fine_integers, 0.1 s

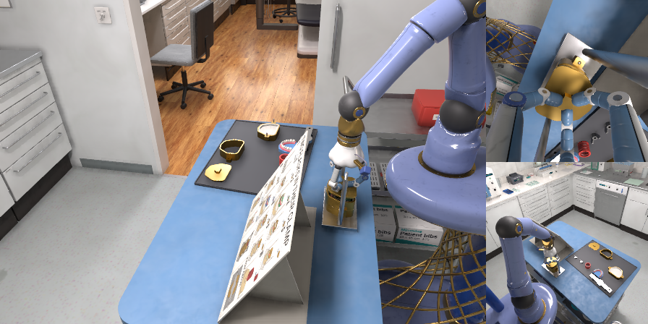R 369 174 87, 1 0 -100, 100 0 1, 15, tips 0 -16 131, 14 8 132, -12 7 132. Base. Camera 438 1065 779, 19 -80 -57, -98 -21 -4
36890,17415,8720,22143,22208,42,1463,0,-1579,13139,1404,821,13174,-1202,697,13171,0,0,0

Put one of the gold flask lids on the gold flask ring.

36894,17428,8397,22150,22205,44,38,0,-218,12193,-499,-371,11477,602,-318,11561,1,1,0
